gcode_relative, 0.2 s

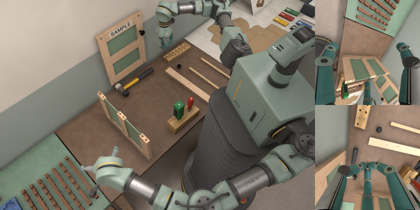R 213 -632 253, 1 -2 -100, -16 99 -2, 5, tips 0 -10 146, 9 5 146, -9 5 146. L 669 1 335, 18 -42 -89, 94 -18 28, 142, tips 0 82 147, 72 -42 146, -72 -42 146. Base. Camera 539 349 1233, -14 -52 -84, -95 31 -3

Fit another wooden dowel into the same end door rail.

T1 G91 G1 X40.2 Y28.3 Z20.1 A0.3 B-0.2 C7.3 S0.0
T1 M100 (index) 1.0 -0.6 0.0
